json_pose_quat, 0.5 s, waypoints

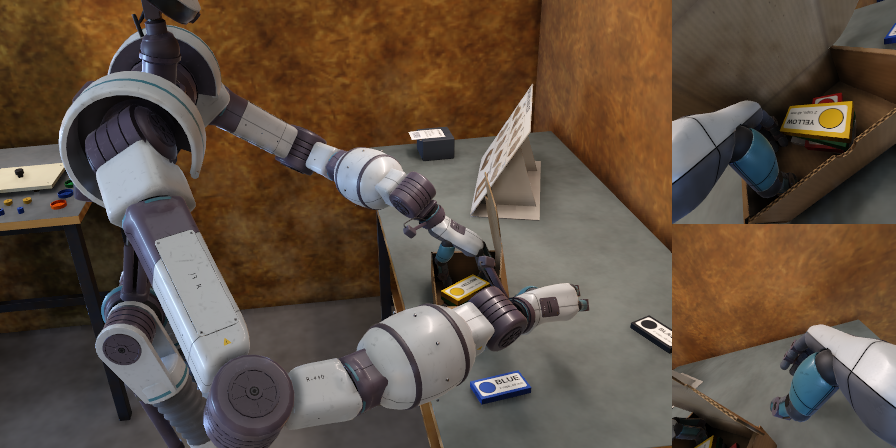R 753 -217 144, 17 80 -57, 99 -14 9, 53, tips 21 21 153, 30 95 154, 5 95 155. L 659 62 23, 2 5 -100, -97 26 -1, 50, tips 21 -22 153, 30 -93 154, 6 -93 155. Base. Camera 317 -1326 946, 3 88 -47, 99 -7 -7
{"right": {"position": [0.753, -0.217, 0.144], "rotation": [0.270, -0.655, -0.598, -0.375], "gripper": 0.053, "thumb": [0.021, 0.021, 0.153], "index": [0.030, 0.095, 0.154], "middle": [0.005, 0.095, 0.155]}, "left": {"position": [0.659, 0.062, 0.023], "rotation": [0.026, -0.609, 0.792, 0.015], "gripper": 0.050, "thumb": [0.021, -0.022, 0.153], "index": [0.030, -0.093, 0.154], "middle": [0.006, -0.093, 0.155]}, "base": [0.000, 0.000, 0.000]}

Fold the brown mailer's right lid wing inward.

{"right": {"position": [0.700, -0.183, 0.138], "rotation": [0.268, -0.644, -0.600, -0.391], "thumb": [0.021, 0.022, 0.153], "middle": [0.006, 0.094, 0.154]}, "left": {"position": [0.658, 0.064, 0.007], "rotation": [0.030, -0.609, 0.792, 0.012], "gripper": 0.052, "thumb": [0.022, -0.022, 0.154], "index": [0.030, -0.095, 0.155]}}
